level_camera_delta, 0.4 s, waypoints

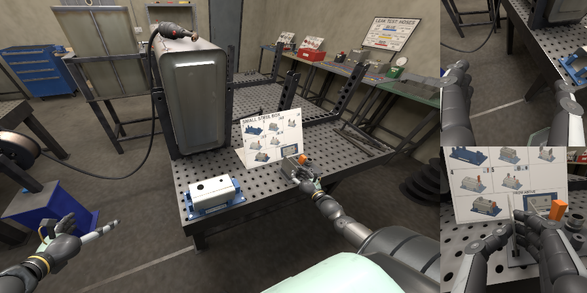R 393 645 534, -22 15 96, 97 -3 23, 0, tips 0 -8 144, 23 6 147, 0 7 146, -23 7 146. L -426 541 229, 2 52 85, 100 -1 -2, 126, tips 0 76 145, 23 -74 147, 0 -74 147, -23 -74 147. Base. Head -20 41. Camera 738, 0 66 75, 100 0 0

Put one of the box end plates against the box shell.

R362439496478509495500t500528482i500483492m500484492r500486493 L500500500 B500500500
